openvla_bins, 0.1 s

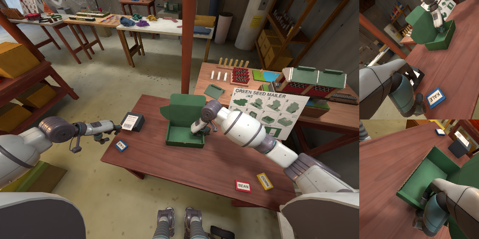R 156 104 813, 44 51 74, -90 20 39, 3, tips 27 41 133, 27 71 132, 9 57 79. L -388 99 687, -8 53 84, -67 60 -44, 16, tips 24 -33 133, 26 -84 135, 8 -54 92. Base. Head 0 54. Camera 744, 0 -59 -81

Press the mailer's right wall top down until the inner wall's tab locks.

128 128 128 128 128 128 7 128 128 128 128 128 128 128 128 128 128 128 128 128 128 128 35 128 128 128 128 128 128 128 128 128 128 128 128 128 128
